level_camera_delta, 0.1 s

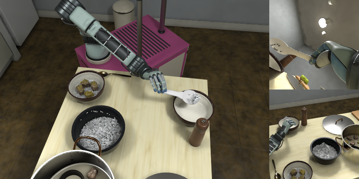R 105 760 583, 36 32 -87, 29 -93 -22, 0, tips 13 32 104, 17 45 105, 5 44 105, -11 41 102, -23 42 92. Camera 913, -2 79 61, 100 2 0

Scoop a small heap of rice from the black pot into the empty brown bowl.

R504516502509503508500t501531483i500479488m499491496r502493496l500500500
